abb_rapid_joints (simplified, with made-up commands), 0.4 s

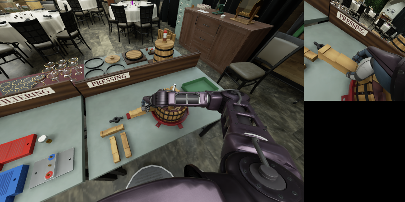R joints 62 47 -84 120 36 -63 76, 467 -68 941, -4 20 -98, 99 16 -1, 26, tips 13 17 105, 20 56 105, 6 56 106, -9 35 47, -18 35 43. Torso joints 732. Base. Head -14 52. Camera 124 -21 1446, 60 -15 -78, -25 -97 0
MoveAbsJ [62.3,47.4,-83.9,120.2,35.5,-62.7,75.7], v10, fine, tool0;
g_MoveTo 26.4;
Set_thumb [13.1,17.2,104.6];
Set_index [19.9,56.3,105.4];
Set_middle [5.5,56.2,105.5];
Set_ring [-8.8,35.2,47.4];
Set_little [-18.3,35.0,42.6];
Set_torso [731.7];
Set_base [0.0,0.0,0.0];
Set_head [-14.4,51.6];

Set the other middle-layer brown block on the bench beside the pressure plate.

MoveAbsJ [54.2,36.1,-87.5,104.6,23.3,-55.4,79.7], v300, fine, tool0;
g_MoveTo 11.5;
Set_thumb [14.9,42.0,96.8];
Set_index [18.8,44.2,101.6];
Set_middle [4.7,43.2,100.3];
Set_ring [-9.0,35.4,47.4];
Set_little [-17.7,34.2,43.2];
Set_base [0.0,0.1,0.0];
